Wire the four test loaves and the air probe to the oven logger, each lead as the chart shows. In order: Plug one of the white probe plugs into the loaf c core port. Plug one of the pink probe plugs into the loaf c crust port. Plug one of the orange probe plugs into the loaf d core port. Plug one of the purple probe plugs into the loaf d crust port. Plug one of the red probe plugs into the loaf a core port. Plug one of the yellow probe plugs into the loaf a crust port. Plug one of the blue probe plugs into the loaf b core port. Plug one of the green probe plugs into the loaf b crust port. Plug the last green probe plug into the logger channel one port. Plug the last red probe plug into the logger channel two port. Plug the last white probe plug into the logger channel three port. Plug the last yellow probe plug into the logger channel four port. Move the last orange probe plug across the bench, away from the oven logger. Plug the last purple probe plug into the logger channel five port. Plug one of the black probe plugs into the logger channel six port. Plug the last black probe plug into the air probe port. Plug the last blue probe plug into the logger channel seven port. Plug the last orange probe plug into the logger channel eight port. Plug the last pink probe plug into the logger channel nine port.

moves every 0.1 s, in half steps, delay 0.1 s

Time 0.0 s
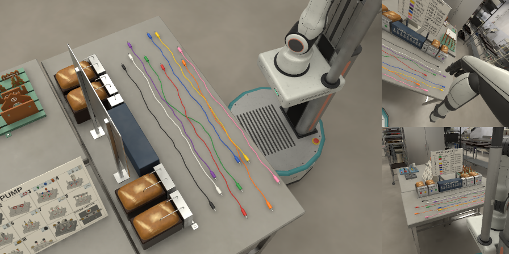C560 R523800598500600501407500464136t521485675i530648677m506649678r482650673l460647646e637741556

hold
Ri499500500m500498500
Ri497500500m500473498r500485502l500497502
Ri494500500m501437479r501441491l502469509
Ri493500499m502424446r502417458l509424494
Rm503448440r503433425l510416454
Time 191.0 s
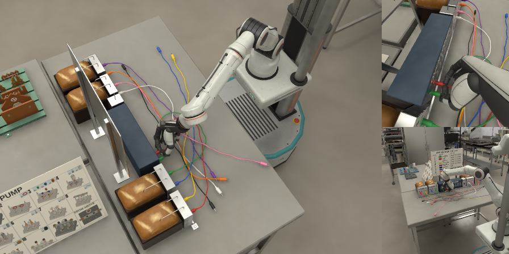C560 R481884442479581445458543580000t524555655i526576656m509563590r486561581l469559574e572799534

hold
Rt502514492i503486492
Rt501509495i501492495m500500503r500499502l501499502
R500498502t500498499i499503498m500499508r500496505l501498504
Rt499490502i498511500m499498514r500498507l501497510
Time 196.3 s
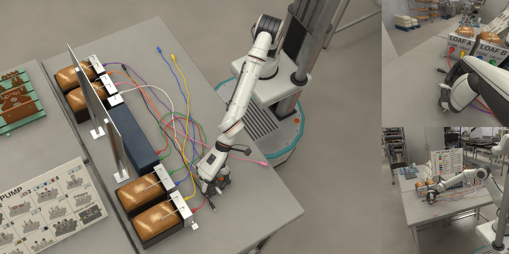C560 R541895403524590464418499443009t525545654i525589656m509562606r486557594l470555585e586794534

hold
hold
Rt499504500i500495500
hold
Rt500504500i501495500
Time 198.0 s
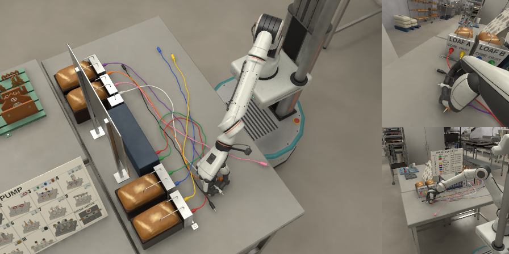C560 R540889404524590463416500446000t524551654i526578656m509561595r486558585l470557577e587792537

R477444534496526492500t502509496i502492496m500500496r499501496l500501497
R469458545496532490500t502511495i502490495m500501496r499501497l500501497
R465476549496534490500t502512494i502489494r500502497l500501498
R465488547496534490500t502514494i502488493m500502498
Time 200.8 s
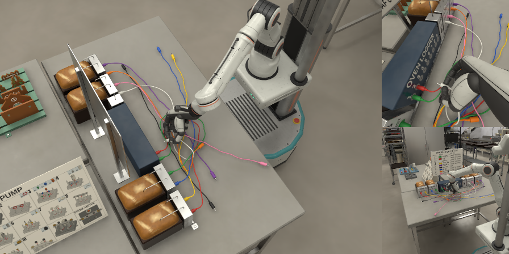C560 R489883455473577442454543578000t524552655i526578657m509564589r486561580l469559573e582788547

Rt501513494i502488493r499501499
Rt501509496i502492495m500500499l500501499
Rt500506497i501494497
hold
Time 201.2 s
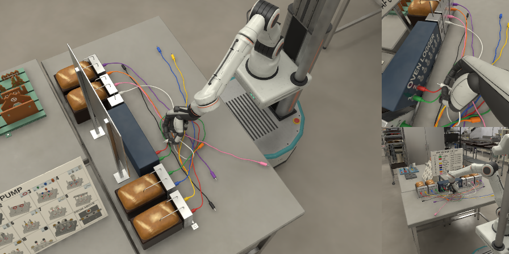C560 R488883455473577442454543578000t524552655i526578657m509564589r485561579l469560572e582788548

hold
hold
hold
hold
R480496494506496490500
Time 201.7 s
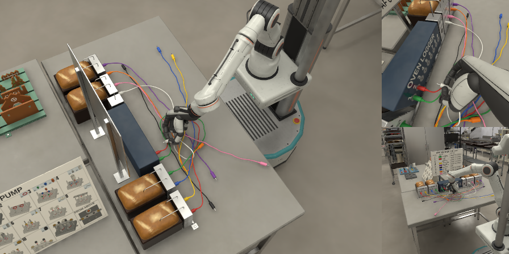C560 R488883455474577442454543578000t524551654i526578657m509564588r485561579l468560572e582788548

R458496485510492480500
R452498481512492478500t501508496i502492495m500500501l501499500
R458498481510492482500t501510496i502491495
R468498485t501511495i502489494
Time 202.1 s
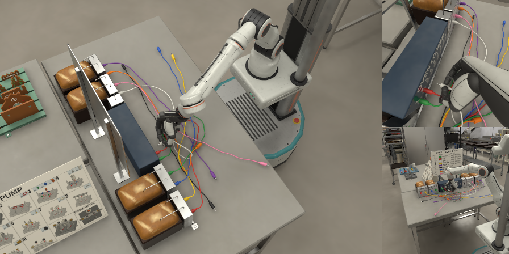C560 R479883451489585448456543579000t524551654i526578656m509564589r485561579l469559572e571796539

R476498490500498498500t501513494i502488493
R484496494498500500500t502514493i503487492
R488496496t502515493i503486492
R490498496498500502500t501513494i502487493
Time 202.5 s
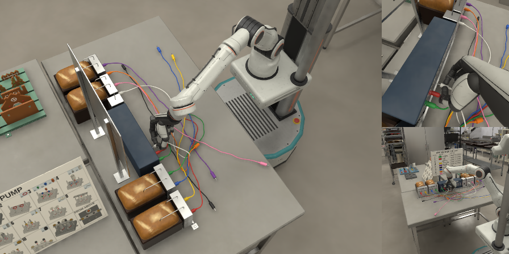C560 R476883449490585448456543579000t524552654i528578657m509564589r485561579l469559572e568800536

R492498498t501508496i500492495m500500499
R494498498t500506497i500494496
R492496498t501506497
R492498498
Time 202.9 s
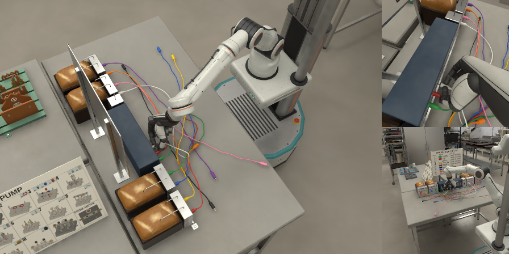C560 R474883448489584448456543579000t524551654i526578656m509564588r485561579l469559572e567801535

R492498498t501507497i501493496m500500501
R494498498t502508496i502491495
Rt502510496i502490495
Rt502512495i502488494
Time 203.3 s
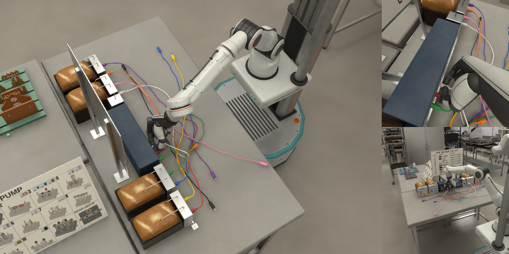C560 R473883448489584447456543579000t524552654i526578656m509564589r485561579l469559572e566802535

Rt502513494i502487493
Rt502510495i502489494
R500498502t501504498i501496498
R504498504t500499500i500501500l500500501
R512500508498504504500t500498500i500502500l500500501
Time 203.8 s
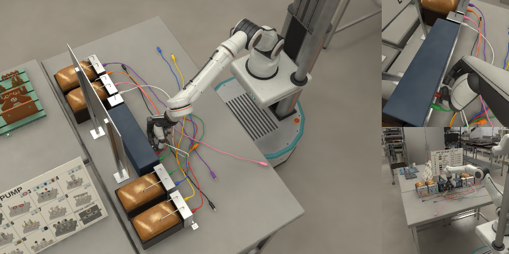C560 R473883448489584447456543579000t524551654i526578656m509564589r485561579l469559572e567802535

R520504510496508508500t500498500i500502500l501500500
R524506510494508510500t500497500i500503500l501500500
R520504510494508510500t500495501i499507500m500499502r500499502l501499501
R512502506t500495500i499507500m500499508r500500505l500500504
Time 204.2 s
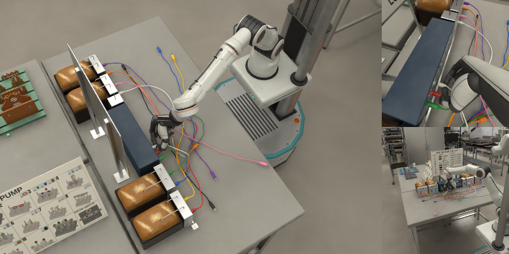C560 R477884449481582445457543579003t524548654i526582657m509564589r485561579l469559572e572797538

Rt500498500i499504500m500497510r500499506l501498505
R502498502t501501500m500499510r500497509l501497508
Rm500500503r500497507l501498505
Rm500500503r500499503l500500504
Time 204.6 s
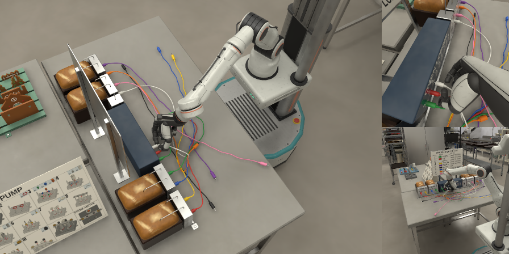C560 R478884449479581445458543580007t524546655i525587657m509561601r485558590l469556581e572796538

Rm500500503r500500503l501500502
Rt500503500i500497500m500500505r500499504l501499503
Rt500505500i501495500
Ri501495500
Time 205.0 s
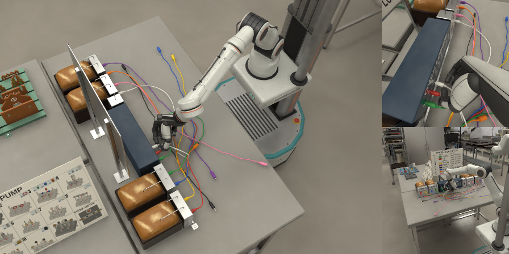C560 R478884449479581445458543580003t525549655i525585657m509561605r486557594l470555584e572796538

Rt500503500i501495500
Rt500503500i500495500
Rt500503500i500495500
Rt500498500i500495500
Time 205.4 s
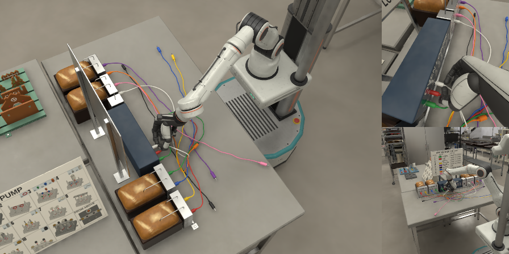C560 R478884449479581445458543580000t524552655i526579657m509561605r486557594l470555584e572796538

Rt500500499i500499499
Rt501505497i501496497m500500498r500500498l501500499
Rt501509496i502493495m500499495r500500496l501501496
Rt501511495i502491495r500500496
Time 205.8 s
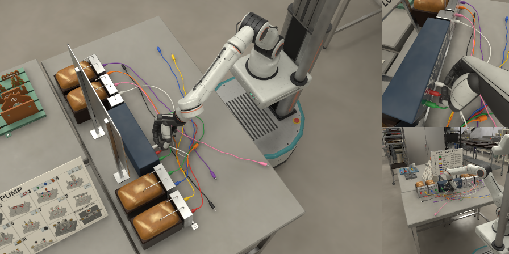C560 R478884449479581445458543580000t525553654i526577656m509561604r486557593l470555584e572796538

R498498502t501509496i501492496m500500495r500500496l501501496
R496496500t500506498i500495498m500500495r500500496l501501496
R492496498t501507497i501494497m500500495r500501496
R490496496t501509496i501492496m500500496r500501496l500501497
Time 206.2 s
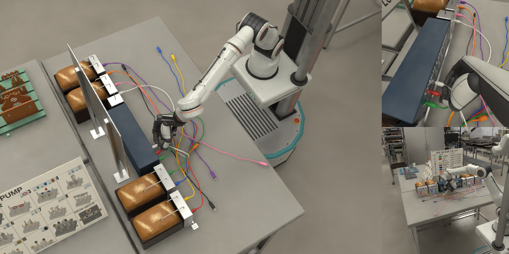C560 R478884449479581445458543580000t524553654i526577656m509561597r486557587l470557578e572797538

R488496496t502510496i502491496m500500496r500501496l500501497
R486494494t502511495i502490495m500500496r500501496l500501497
R484494492t503513494i503488494m500501497r500501496l500501497
R486496492t503513493i503487493m500502498r500501497l500501498
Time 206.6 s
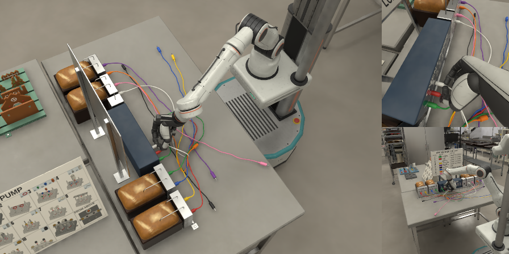C560 R476884449479581445459543580000t523554654i527577656m510561591r486558582l469558574e571798537

R494494498t503514493m500502498r499502498
R498494500i500486493m500502498
R502492500r499502499
R504494502
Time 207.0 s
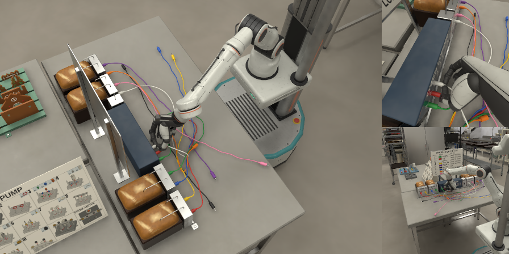C560 R476884449479581445458543580000t524554654i527576656m510564589r485560580l469559573e571797538

R504496504
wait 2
Rt502513494i502489494m500500501r500500501
Rt501504497i501498497m500500503r500499502l501498505
Rt500494499i499509500m499498509r500497509l502497510
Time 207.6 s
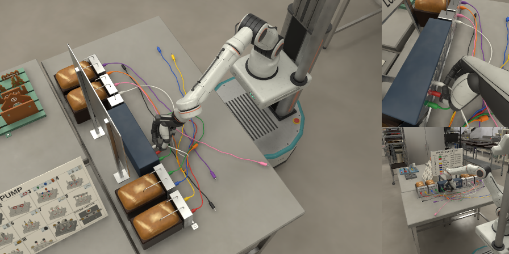C560 R477884449480581445458543580000t524554655i526576656m510564589r485560580l469559573e571797538

Rt500490500i498512501m499498514r500498507l501498506
Rt500490501i498512501l500499503
Rt500495501i499505501m500500507r500500503l500500503
Rl501499504
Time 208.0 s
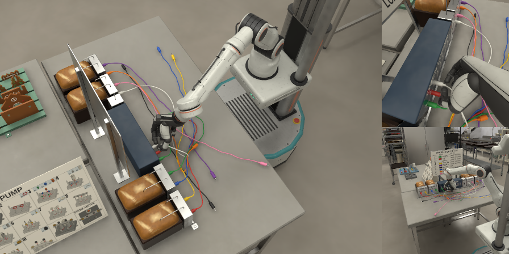C560 R477884449479581445458543580010t524545654i525589656m509562604r486558588l469556581e572797538

Ri500499500r500500503l501500503
Rr500500503
Rl500500501
Rr500499502
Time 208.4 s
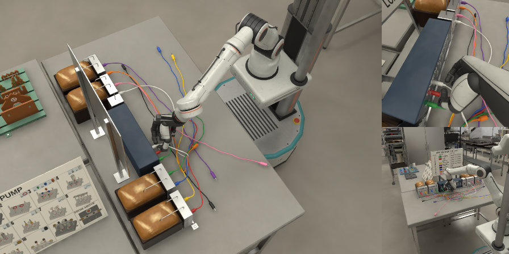C560 R477884449479581445458543580010t524544655i525589657m509561605r486557593l469555585e572797538

hold
hold
R502480516
R505464532
R509460554500504500500
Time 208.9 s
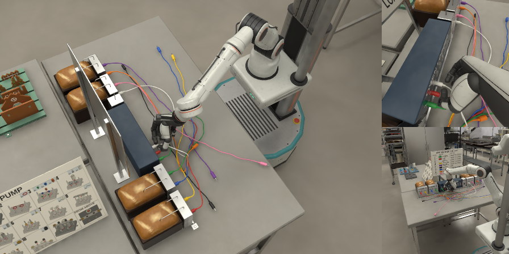C560 R477881451479581445458543580010t524544655i525589657m509561605r486557594l469555585e573795541

R511468572502510498500
R512478590506520498500
R512492596510530496500
R512502592510536496500
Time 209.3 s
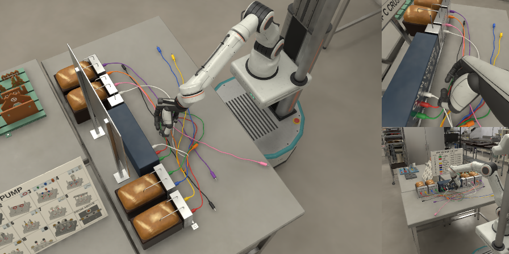C560 R480876470473583451470541586010t524544655i525589657m509561605r486557594l469555585e578788550

R510504586512536496500
R510504580512536494500
R510504576512538494500
R509504572512538494500
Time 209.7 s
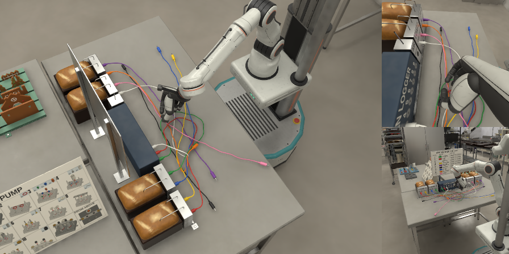C560 R481877489464587465496536593010t524544655i525589657m509561605r486557594l469555585e579787553

R507504568512536494500
R507504566512536496500
R507504564512538496500
R507504564512538494500
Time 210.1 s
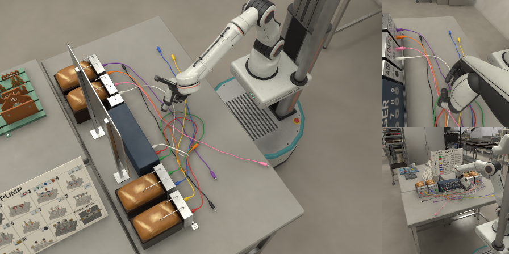C560 R483878502460590480519530593010t524544655i525589657m509561605r486557594l469555585e577787553

R505504564512538494500
R505504562512536496500
R505504562512536496500
R505504564512538494500
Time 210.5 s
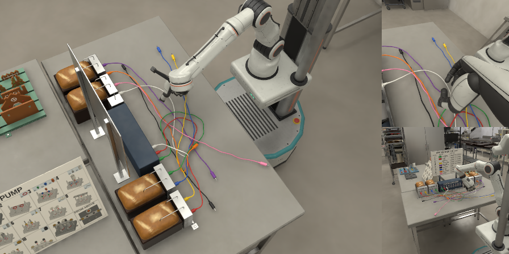C560 R484879517461592498545522586010t524544655i525589657m509561605r486557594l469555585e573789553

R503504564510536494500
R503504564510536496500
R503504566512536496500
R505504568512538496500
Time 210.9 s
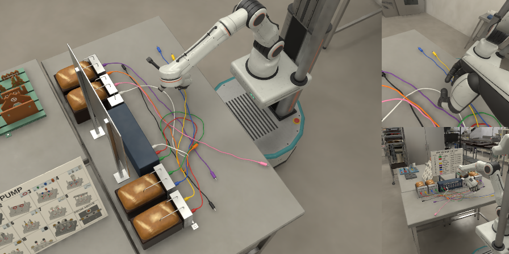C560 R485880533467593516570513570010t524544655i525589657m509561605r486557594l469555585e568791554

R505506572512538496500
R504506576510536496500
R504504582510536496500
R506506588510536494500
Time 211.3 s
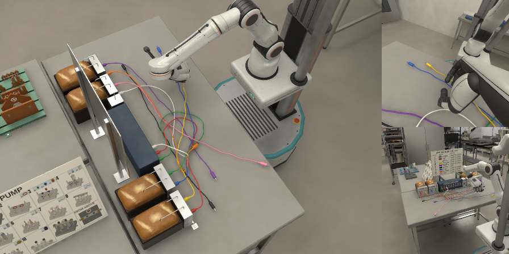C560 R487881551476592531587506548010t524544655i525589657m509561605r486557594l469555585e562793558

R506508590510534494500
R506512588510530496500
R506516576508522498500
R505524552504512498500
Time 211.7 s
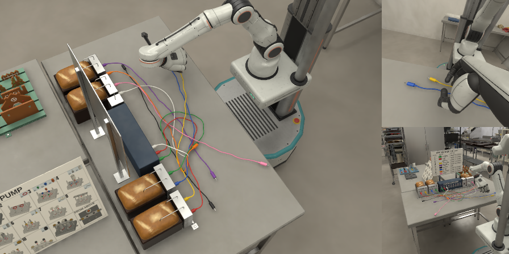C560 R488883568486591540595501530010t524544655i525589657m509561605r486557594l469555585e558794564

R505528530
R502518512
hold
hold
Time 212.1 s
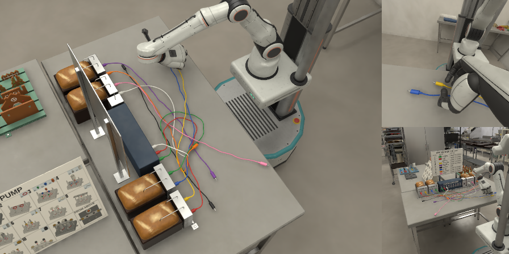C560 R489888573488590541596500526010t524544655i525589657m509561605r486557594l469555585e556795565

hold
R508506516502496500500
R513514530502492502500
R515522532500492502500
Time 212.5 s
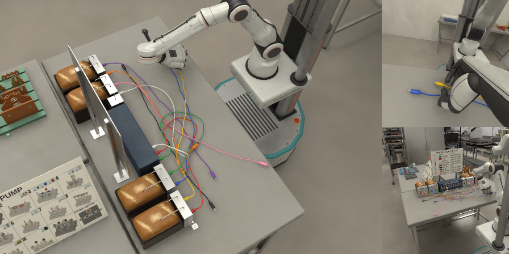C560 R490890577487590542596500529010t524544655i525589657m509561605r486557594l469555585e558793565

R510526524
R506530514500498500500
R504526506
R504514502
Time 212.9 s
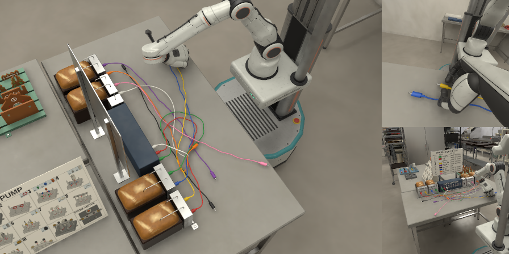C560 R491896580485590542595501532009t525544654i525589656m509561605r486557594l469555585e558793566

hold
Rt500501500i500499500l501500499
Rt500503499i501497499m500500496r500501497l501501497
Rt500505498i501495498r500500496l501501496
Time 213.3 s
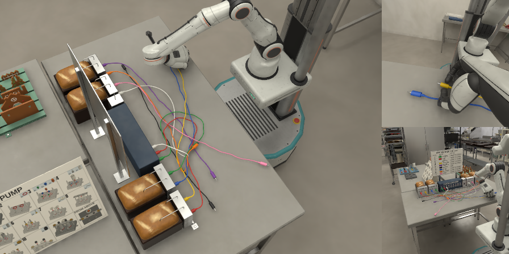C560 R491896580485590542595501532008t525545654i525588655m509562604r486557593l470556584e558793566

Rt500510497i501491497m500500495r500500496l501500496
Rt501513495i502488495m500500495r500500496l501501496
R502490500t501511496i502490496m500500496r500501496
R502476500t500509497i501492497m500500496r500501496l500501497
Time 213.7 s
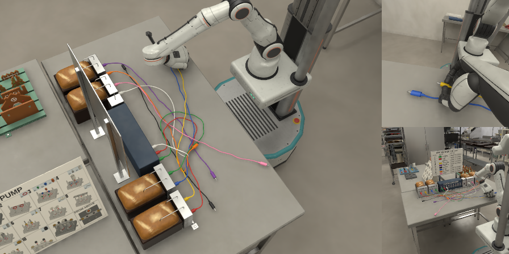C560 R491895580485590542595501532000t525553652i527581653m509562597r486558587l470557578e558793566

R500458498t500505499i500496499m500500496r500501496l500501497
R502448492500496500500t500502500i500498500m500500496r500501496l500501497
R503442472498488502500t500502499i500497499m500500496r500501496l500501497
R503444448496480504500t501504498i501495498m500501497r500501497l500501497
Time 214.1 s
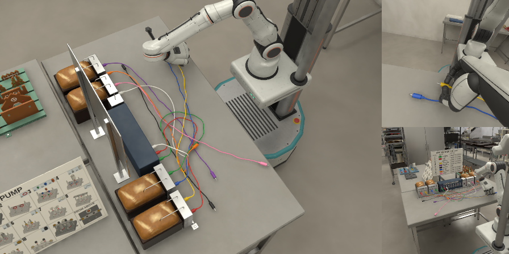C560 R491885577483590540593502536000t525553653i526581654m509562592r486558582l469559575e563790566

R505460426494474504500t501503498i501496498m500501497r499501497l500501497
R504482416492470504500t501504498i501496498m500502498r499502498
R504494416492466506500t500506497i501494497
R506498422492466506500t500508497i501493497r500502499
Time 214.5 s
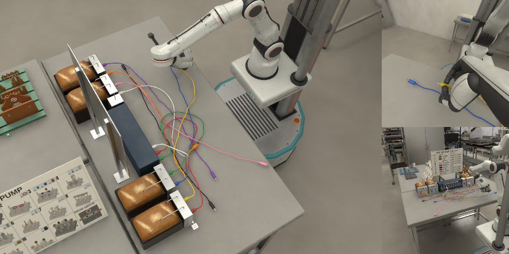C560 R491880559472591530583507556000t525553653i526581654m509564589r486560579l469560572e570787563

R507498428490466506500t501509496i502492496
R505498432490466504500t501511495i502490495r500501500
R505496434490466504500t501510495
R503498436490468506500t501513495i502487494
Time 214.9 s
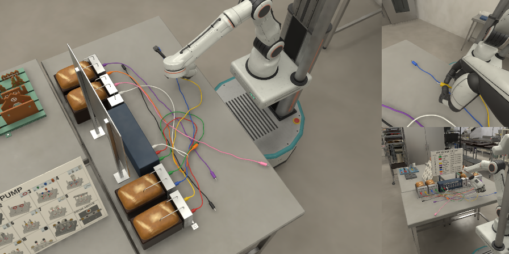C560 R491880540461591514563515576000t525553653i526581655m509564589r486561579l469560572e576785560

R503498438488466506500
R503498440490466504500i502487494
R503498442490466504500t501514493i502486493
R503498440488466506500
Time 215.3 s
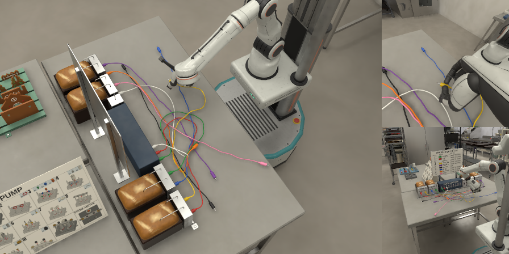C560 R491880527457590500544521587000t525554654i526580656m509564589r486561579l469560572e582784560

R503498442488466506500
R501496442490466506500
R501496442490466506500
R501500440490466506500
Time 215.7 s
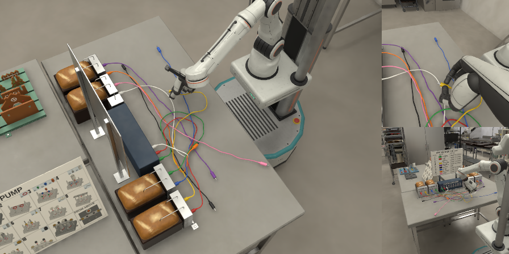C560 R491880512455588482519529594000t525554654i526580656m509564589r486561579l469560572e586782561

R501498440490466506500
R501498438490466504500
R499498436490466504500
R499498434490466506500
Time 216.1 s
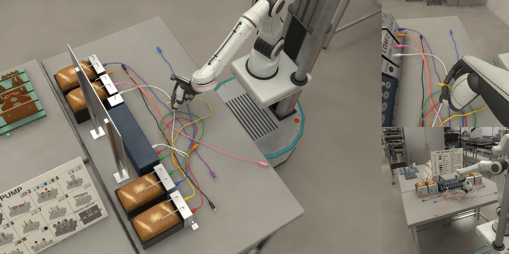C560 R491880495459584464490535593000t525554654i526580656m509564589r486561579l469560572e588782561

R499498430488466506500
R499500426488466506500
R494500420490466506500
R490500416490468504500
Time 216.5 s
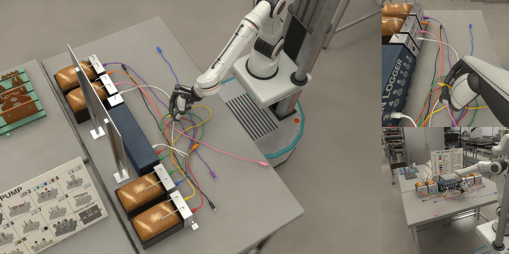C560 R491880479466580451469540586000t525554654i526580656m509564589r486561579l469560572e588782559

R484504424492472504500
R477508438492480504500
R471510457494488502500
R472510477496494502500
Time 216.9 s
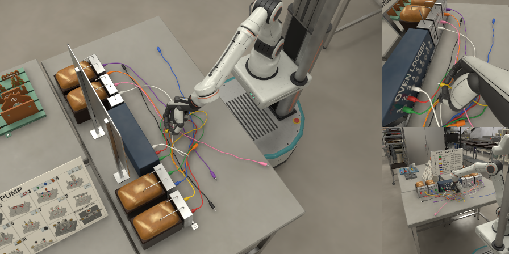C560 R486882463473577442455542578000t525554654i526580656m509564589r486561579l469560572e583785552

R482506490
hold
R498496504t502512494i503488493
Rt501507497i502492496m500500499r500501499
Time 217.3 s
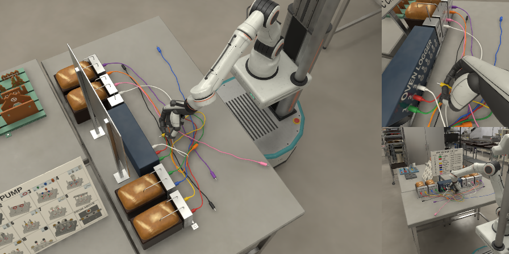C560 R485883462473577442454543578000t525554654i526580656m509564589r486561579l469560572e582786551

Rt501505498i501494497
hold
R498498502500498498500
R480498494506496490500m500500501r499500500
